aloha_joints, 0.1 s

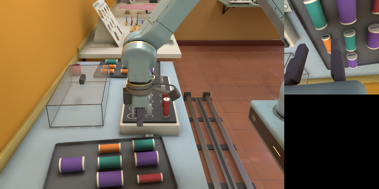R joints -15 39 -5 104 -5 44 -11, 562 108 123, 0 1 -100, -11 99 1, 40. Torso joints 523. Base. Camera 547 761 514, 1 -90 -43, -100 -1 0
[-0.269, 0.676, -0.088, 1.808, -0.090, 0.762, -0.188, 0.55, 0.523, 0.000, 0.000, 0.000]

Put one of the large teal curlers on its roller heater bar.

[-0.333, 0.671, -0.101, 1.910, 0.011, 0.385, -0.051, 0.55, 0.523, 0.000, 0.000, 0.000]
